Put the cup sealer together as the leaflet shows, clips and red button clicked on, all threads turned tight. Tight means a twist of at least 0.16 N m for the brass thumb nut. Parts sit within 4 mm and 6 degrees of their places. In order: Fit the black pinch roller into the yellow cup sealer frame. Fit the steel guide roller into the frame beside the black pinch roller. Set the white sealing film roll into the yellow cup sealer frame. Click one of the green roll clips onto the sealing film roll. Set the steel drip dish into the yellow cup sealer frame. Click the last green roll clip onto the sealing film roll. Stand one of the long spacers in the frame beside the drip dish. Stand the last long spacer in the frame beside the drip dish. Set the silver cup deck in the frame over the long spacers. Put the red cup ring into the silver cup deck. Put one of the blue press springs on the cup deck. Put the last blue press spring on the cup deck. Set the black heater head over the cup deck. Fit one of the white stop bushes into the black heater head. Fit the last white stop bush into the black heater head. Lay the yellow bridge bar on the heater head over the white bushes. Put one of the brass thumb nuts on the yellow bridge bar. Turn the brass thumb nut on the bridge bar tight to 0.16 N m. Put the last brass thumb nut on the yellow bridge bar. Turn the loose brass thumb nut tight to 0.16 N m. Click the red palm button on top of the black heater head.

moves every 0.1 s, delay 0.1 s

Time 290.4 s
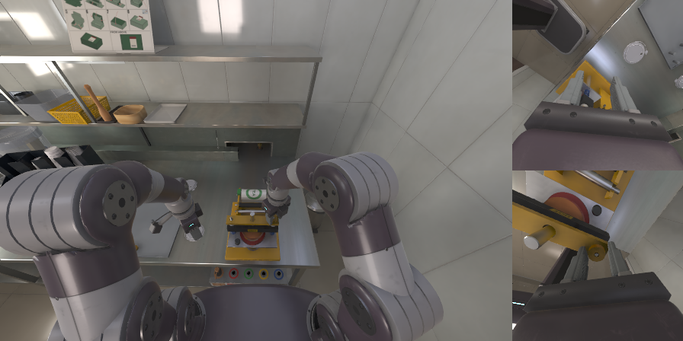C544 R517654340499600501580500560038e534549292 L443650324500600500444500583050e450542278

R501499499500444500500
R501499499501443500500
R500499499501443500500
R500499499500444500500
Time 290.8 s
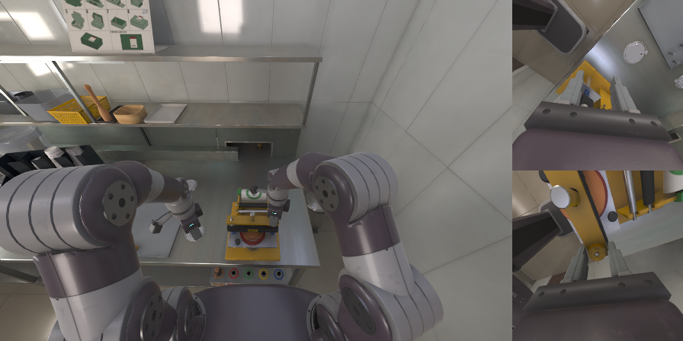C544 R517654340499600501512499599038e535549292 L443650324500600500444501583050e450541278

R500499499500443500500
R501500499500443500500
R501500499500443500500
R501499499500443500500
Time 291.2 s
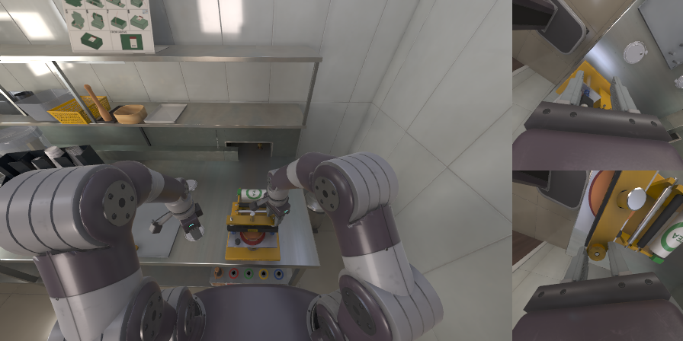C544 R517654340499600501434499575038e534549292 L443650324500600500444501583050e450541278

R500499499501443500500
R500499499501443500500
R500499499500443500500
R501499499500443500500
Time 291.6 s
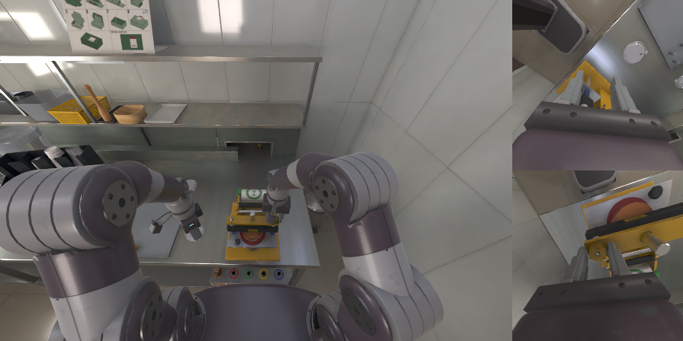C544 R517654340499600501400499501038e535549292 L443650324500600500444501583050e450541278

R501500499501442500500
R501500499501442500500
R500499499501443499500
R500499499500444499500
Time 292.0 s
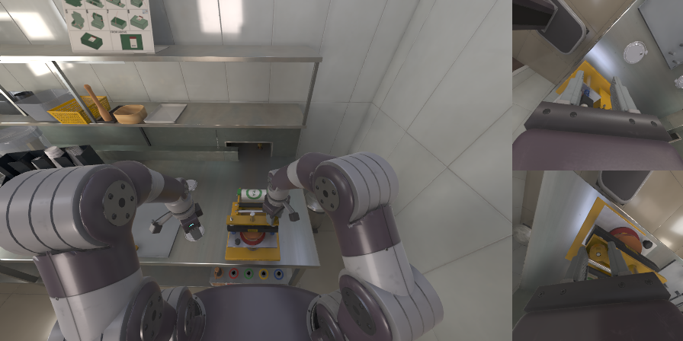C544 R517654340499600501434500425038e535549292 L443650324500600500444501583050e450541278

R500499499500444500500
R501499499500443500500
R501499499501443500500
R500499499501443500500
